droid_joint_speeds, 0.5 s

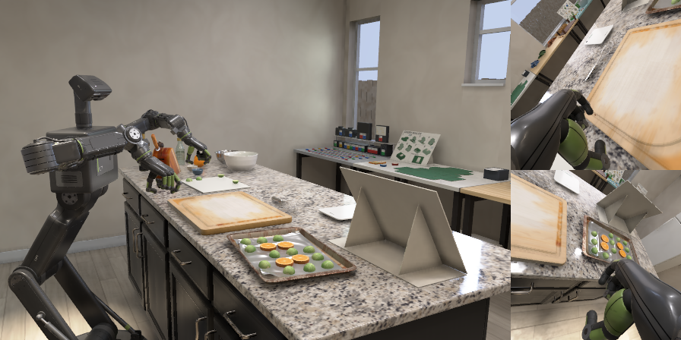R joints 115 74 -101 129 -108 75 -123, 430 -283 172, -1 -1 -100, 100 0 -1, 30, tips 16 16 107, 16 78 108, 6 44 74, -10 40 66, -21 39 60. L joints 132 71 -120 129 75 -69 59, 433 272 179, 0 1 -100, -100 1 0, 29, tips 16 -16 107, 16 -78 107, 7 -44 74, -10 -41 66, -21 -39 59. Torso joints 453. Base. Camera 875 -1743 534, -9 98 -18, 100 9 0

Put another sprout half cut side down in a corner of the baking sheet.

[-0.02, 0.00, -0.01, -0.05, 0.00, -0.03, -0.04, 0.69, 0.000, 0.000, 0.000, 0.000, 0.000, 0.000, 0.000, 0.000, 0.000, 0.000, 0.000, 0.000, 0.000, 0.000, 0.000, -0.02, -0.05, 0.00, -0.03, 0.00, 0.01, 0.02, 0.70, 0.000, 0.000, 0.000, 0.000, 0.000, 0.000, 0.000, 0.000, 0.000, 0.000, 0.000, 0.000, 0.000, 0.000, 0.000, 0.000, -0.072, 0.119, -0.299]
